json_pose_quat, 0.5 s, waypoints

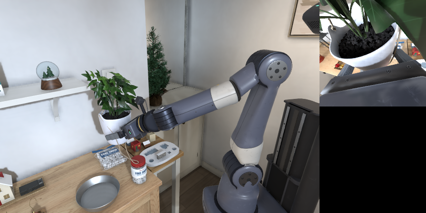R 493 -169 299, 72 -55 -42, -61 -79 -1, 103. Base. Camera 442 483 648, -16 -92 -37, -98 18 -2
{"arm": {"position": [0.493, -0.169, 0.299], "rotation": [0.168, 0.797, -0.274, 0.511], "gripper": 0.103}, "base": [0.000, 0.000, 0.000]}

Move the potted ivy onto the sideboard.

{"arm": {"position": [0.670, -0.089, 0.232], "rotation": [0.276, 0.716, -0.441, 0.465], "gripper": 0.093}}
